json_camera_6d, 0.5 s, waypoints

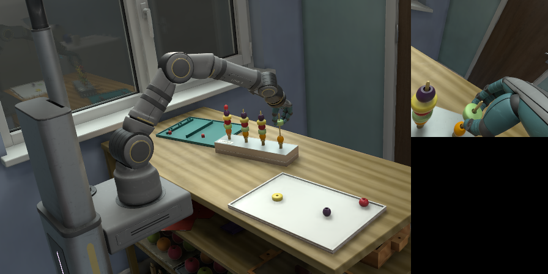R 264 -56 1664, -5 80 60, 81 -31 50, 22, tips 14 21 104, 20 55 105, 5 55 105. Base. Camera 746, -12 -92 -37
{"arm": {"position": [0.264, -0.056, 1.664], "rotation": [-0.584, -0.510, 0.632, 0.810, -0.315, 0.495], "gripper": 0.022, "thumb": [0.014, 0.021, 0.104], "index": [0.020, 0.055, 0.105], "middle": [0.005, 0.055, 0.105]}, "base": [0.000, 0.000, 0.000]}

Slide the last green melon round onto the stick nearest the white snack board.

{"arm": {"position": [0.270, -0.014, 1.682], "rotation": [-0.584, -0.509, 0.632, 0.810, -0.313, 0.496], "gripper": 0.007, "thumb": [0.015, 0.035, 0.100], "index": [0.019, 0.049, 0.103], "middle": [0.005, 0.050, 0.103]}, "base": [0.000, 0.000, 0.000]}
